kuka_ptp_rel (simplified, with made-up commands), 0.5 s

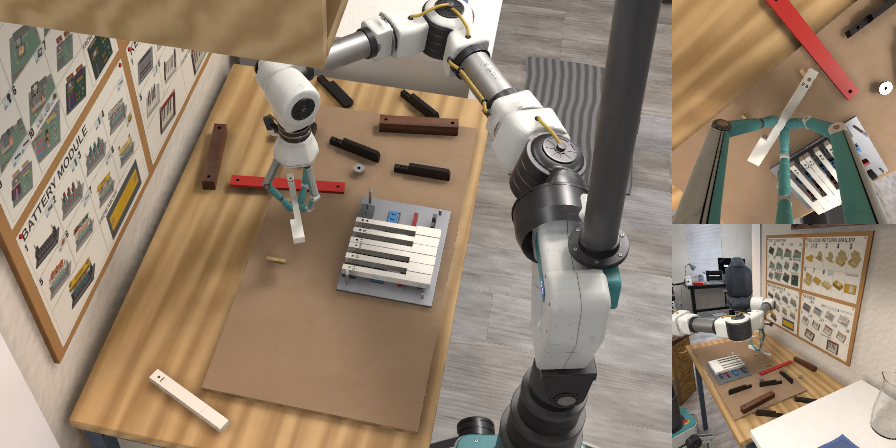R joints 107 70 -97 103 -86 93 21, 494 -336 102, 1 0 -100, -98 -20 -1, 8, tips 0 -16 199, 6 5 198, -6 5 197. Torso joints 279. Base. Camera 367 888 1513, 3 -64 -77, -100 -3 -1

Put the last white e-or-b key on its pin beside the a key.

PTP_REL {A1 -0.56, A2 14.09, A3 3.32, A4 16.69, A5 0.16, A6 2.99, A7 -30.39}
GRIP(0.0)
SET_thumb({thumb_x 0.0, thumb_y 0.9, thumb_z -0.9})
SET_index({index_x 1.1, index_y 0.6, index_z -0.1})
